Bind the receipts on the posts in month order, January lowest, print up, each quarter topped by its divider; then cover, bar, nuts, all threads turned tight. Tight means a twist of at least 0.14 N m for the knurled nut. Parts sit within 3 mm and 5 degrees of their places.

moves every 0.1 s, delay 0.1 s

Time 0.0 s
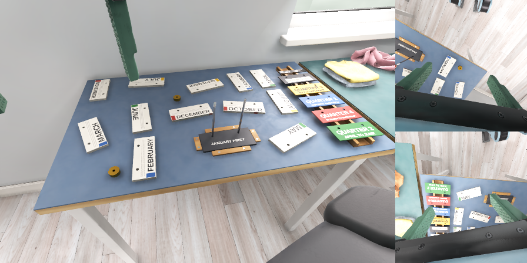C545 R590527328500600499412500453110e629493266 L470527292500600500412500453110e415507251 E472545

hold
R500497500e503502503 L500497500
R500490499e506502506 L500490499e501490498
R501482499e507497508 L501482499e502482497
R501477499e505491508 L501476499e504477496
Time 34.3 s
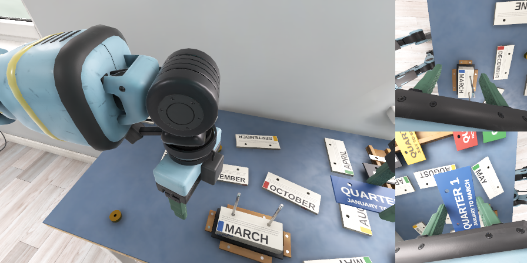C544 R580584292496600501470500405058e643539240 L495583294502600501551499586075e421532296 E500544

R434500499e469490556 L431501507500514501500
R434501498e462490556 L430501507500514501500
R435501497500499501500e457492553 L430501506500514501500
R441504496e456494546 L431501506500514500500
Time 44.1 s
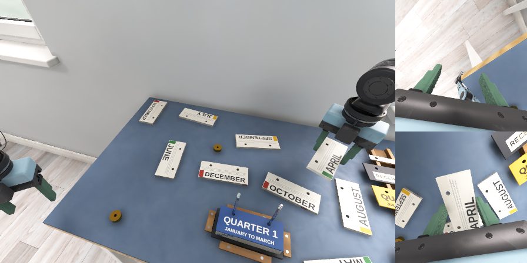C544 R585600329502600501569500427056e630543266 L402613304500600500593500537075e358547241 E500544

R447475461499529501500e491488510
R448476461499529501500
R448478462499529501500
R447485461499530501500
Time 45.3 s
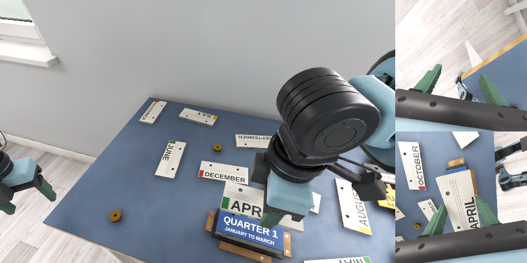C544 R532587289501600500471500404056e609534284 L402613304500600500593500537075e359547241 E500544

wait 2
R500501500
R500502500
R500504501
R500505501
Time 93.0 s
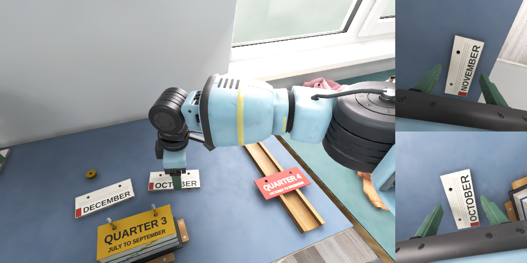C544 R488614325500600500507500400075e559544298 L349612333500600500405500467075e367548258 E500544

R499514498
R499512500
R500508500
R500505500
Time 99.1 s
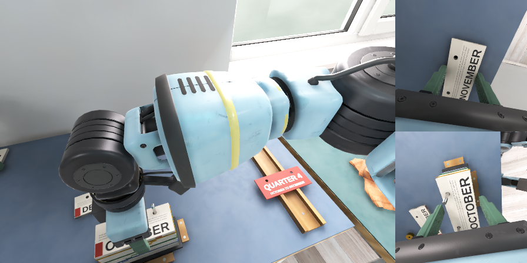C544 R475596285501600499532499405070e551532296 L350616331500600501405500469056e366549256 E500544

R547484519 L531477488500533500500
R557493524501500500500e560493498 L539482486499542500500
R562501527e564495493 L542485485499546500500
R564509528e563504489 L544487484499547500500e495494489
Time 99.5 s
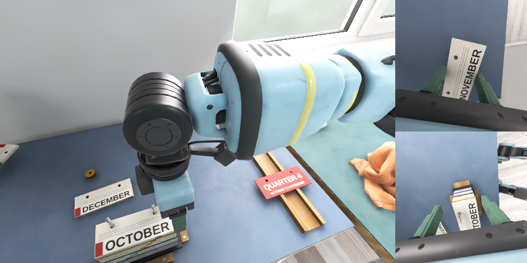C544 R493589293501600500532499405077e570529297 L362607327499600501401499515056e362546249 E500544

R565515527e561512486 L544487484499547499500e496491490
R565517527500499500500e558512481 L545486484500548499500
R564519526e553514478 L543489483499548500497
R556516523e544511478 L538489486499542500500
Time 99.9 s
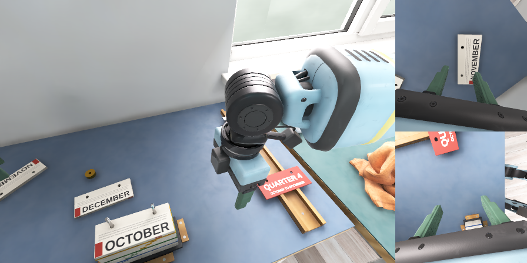C544 R522594305500600499533499405077e598532290 L381601319499600501436499577049e360543244 E500544

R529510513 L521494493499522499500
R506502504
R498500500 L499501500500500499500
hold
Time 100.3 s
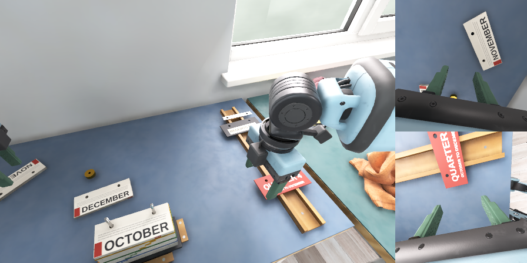C544 R537599311500600499533499406077e609535284 L391597315500600500470500595050e360543245 E500544

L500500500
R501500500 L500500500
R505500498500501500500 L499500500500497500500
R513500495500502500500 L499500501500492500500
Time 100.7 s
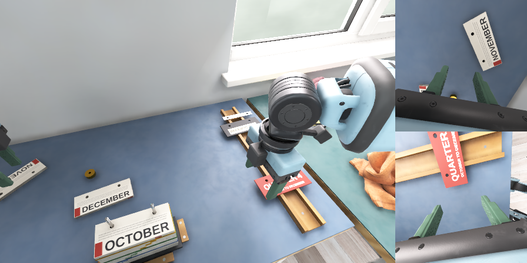C544 R537599311500600499533499406077e609535284 L391597315500600501470499595050e360543244 E500544

R530500488500506500500 L498500502500480500500
R547501481500509500500 L496500503500469500525
R559502476500511500500e548503454 L495499503500461500500
R564504474500512500500e547504445 L494500504500456500500
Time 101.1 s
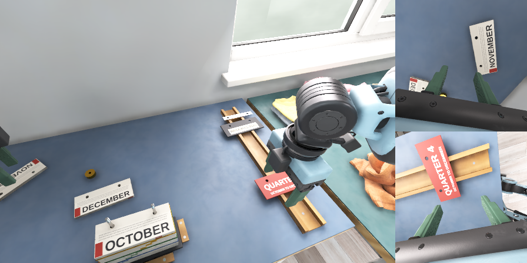C544 R550599306500600499525499403077e621536275 L390598316500600501444500583060e360543245 E500544

R564506474500512500500e544508438 L494501504500454500500
R564508474500512499500e538511434 L494502504500454500500
R566509473500512499500e531511430 L493503504500454500500
R564509474500511499500 L494504504500454500500
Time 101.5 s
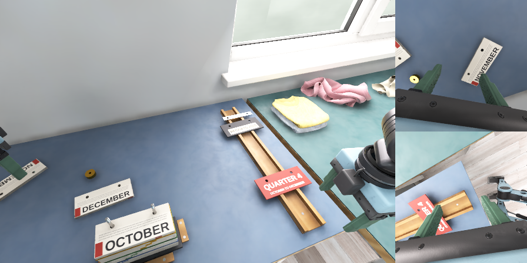C544 R578602294500600500507500400077e640540248 L387598318500600501404500528075e360543245 E500544

R559512476500511499500 L494505504500454500500
R553516478500510500500 L493505505500454500500e501499503
R537514485500507500500 L493505505500454500500e501499502
R519509493500504499500 L494505504500455500500e501499503
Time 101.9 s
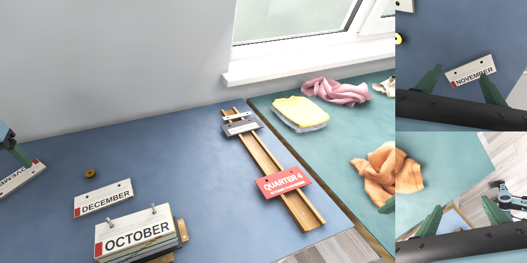C544 R604607283499600500490500400077e647545219 L385600320500600500409500459075e360543246 E500544

R507504498 L494506504500455500500
L494505505500454500500
L494505504500454500500
R500500500 L494505504500454500500
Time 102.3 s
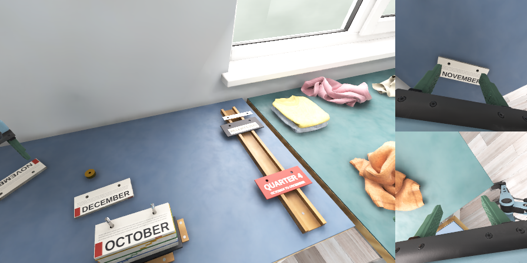C544 R609609281500600500487500401077e647545214 L382602322500600500457500410075e361544247 E500544

L494504504500455500500
L493505504500454500500e501498503
L493506505500454501500
L494507505500455501500
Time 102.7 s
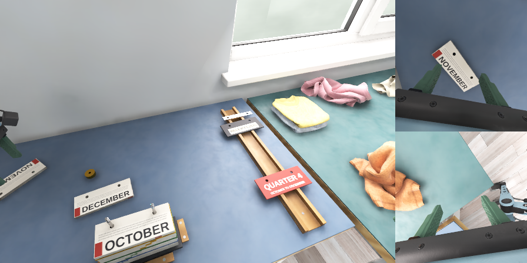C544 R609609281500600500487500401077e647545214 L379604324500600500525500403075e361544248 E500544

L495511504500458500500
L495514503500465500500
L497512502500477500500
L498507501500488500500
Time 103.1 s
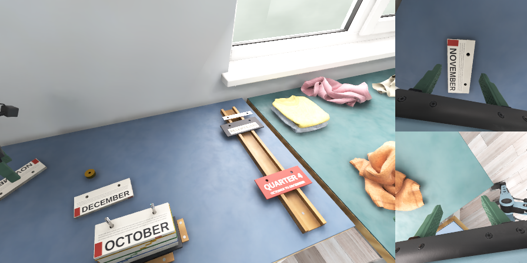C544 R609609281500600500487500401077e647545214 L377609326500600500577500436075e362546250 E500544

L499503500500495500500
hold
hold
L500506500501500500500
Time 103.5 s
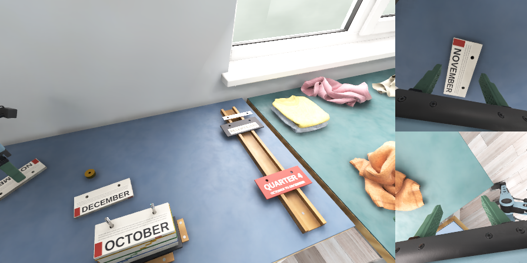C544 R609609281500600500487500401077e647545214 L376611326500600500584500446075e362546250 E500544

L501512500
L500514499
L500512500
L500509500
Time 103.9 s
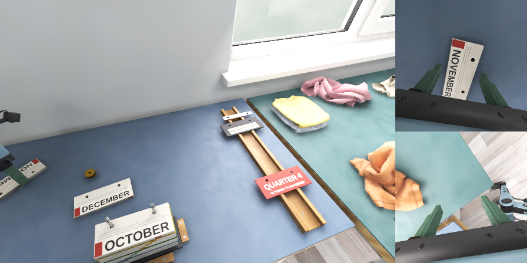C544 R609609281500600500487500401077e647545214 L376615326500600500584500446075e362548250 E500544

L500506500
hold
hold
L500500500500499500475
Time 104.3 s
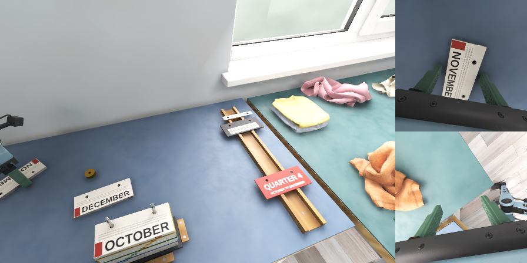C544 R609609281500600500487500401077e647545214 L376618326500600500584500446075e363548251 E500544

hold
hold
hold
hold
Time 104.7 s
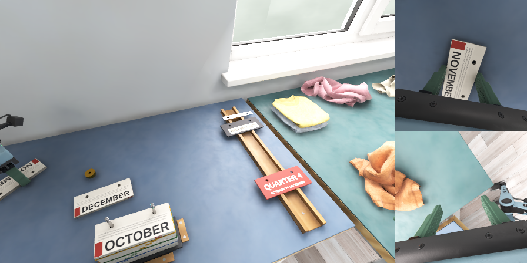C544 R609609281500600500487500401077e647545214 L376618326500600500584500446057e363549251 E500544

L500500500500500500493
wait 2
L505488498500504500500
L512476495500509500500
L526469488500520500500e496488492
L540467481500531500500e496487492
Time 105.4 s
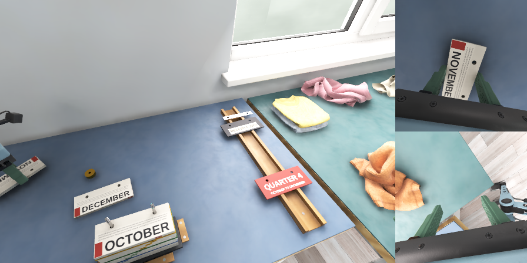C544 R609609281500600500487500401077e647545214 L379612325500600501581500441056e362547249 E500544

L550467477500539500500
L555470475499543500500
L557472475499544500500
L558472474499544500500
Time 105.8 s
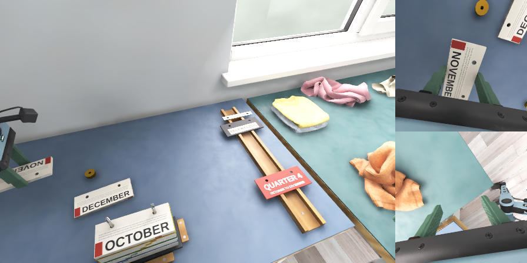C544 R609609281500600500487500401077e647545214 L399598315500600501537501407056e361543247 E500544

L557472474500544500500e509489518
L558473474500545500500e512487522
L559477474499546500500e517488529
L559483474499546500500e522489534
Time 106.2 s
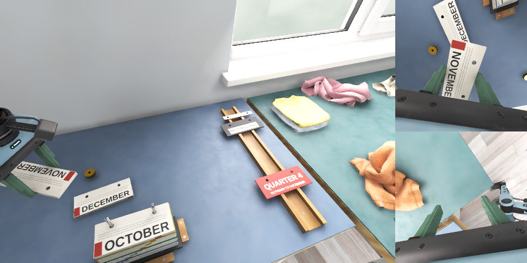C544 R609609281500600500487500401077e647545214 L424586303499600502471502404056e364539254 E500544

L561491473499547500500e527491538
L559497473499546499500
L558499474499546499500
L554500476500546500500
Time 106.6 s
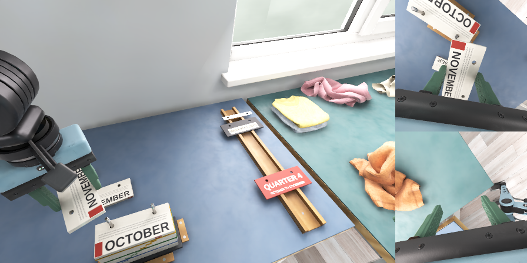C544 R609609281500600500487500401077e647545214 L450582291499600501415500447056e376535270 E500544

L541500481500546500500
L526500488500546500500e525501518
L512500494499546500500e511500508
L504500498499546500500
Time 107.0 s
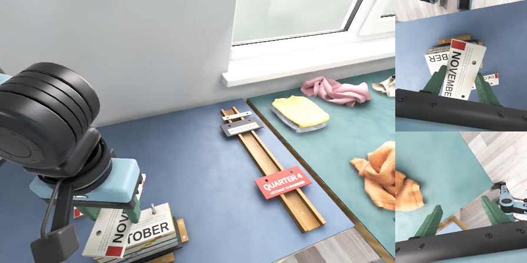C544 R609609281500600500487500401077e647545214 L468581283499600501401499515056e391534283 E500544

L501501500500545500500
L500502501500545500500
L500504501500542500500
L499507500500536500500
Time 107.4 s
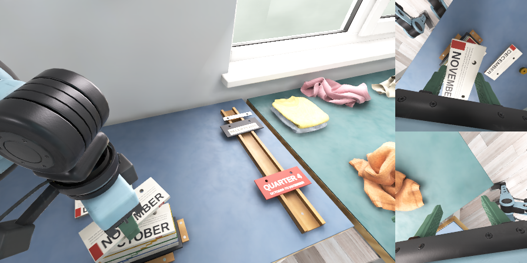C544 R609610281500600500487500401077e647545215 L469583283500600501434499575056e393538285 E500544

L500506500500524500500
L500504500500513500500
L500502500500505500500
hold
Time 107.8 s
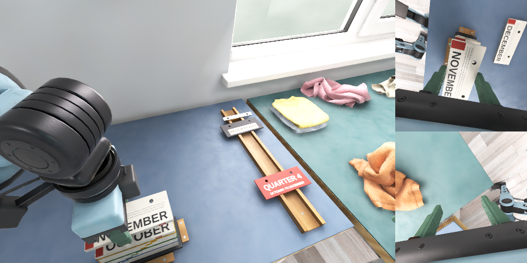C544 R609610281500600500487500401077e647545214 L469585283500600501468499595056e393541285 E500544

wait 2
L500501500
L500502500
L499503500
L499504500
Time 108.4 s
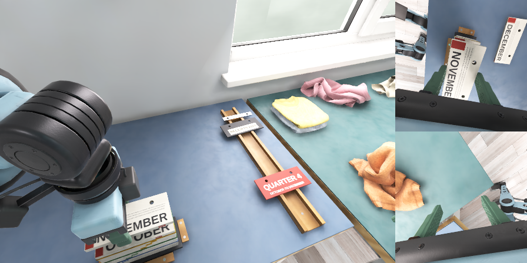C544 R609610281500600500487500401077e647545215 L469586283500600501469499595056e393541285 E500544

L500505500e500499500
L500504500
L500502500
hold
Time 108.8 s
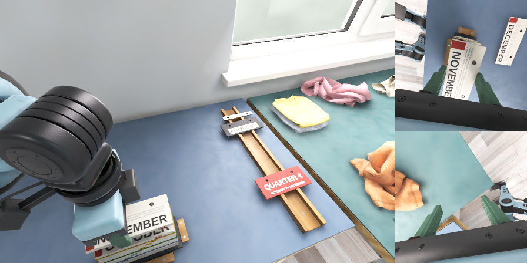C544 R609609281500600500487500401077e647545214 L469587283500600501469499595056e392541284 E500544

R500500500
hold
L500501500
L500506500
L500512500
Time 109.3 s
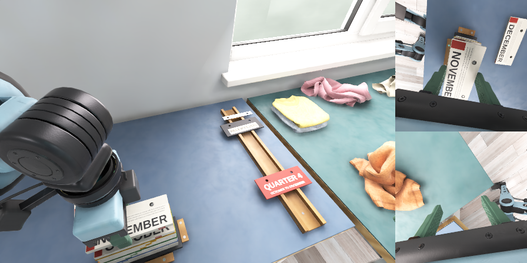C544 R609609281500600500487500401077e647545214 L469588283500600501469499595056e392541284 E500544

L500515500
L500515500
L500510500
L500505500500501500514
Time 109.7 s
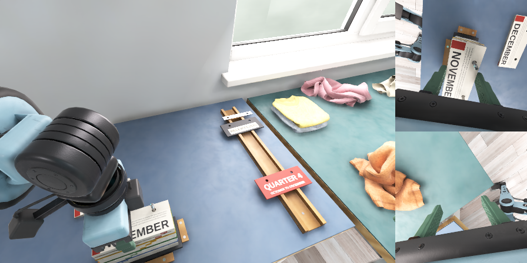C544 R609609281500600500487500401077e647545214 L469594283500600501469499595056e392545284 E500544

hold
hold
hold
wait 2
L503487505500501500500
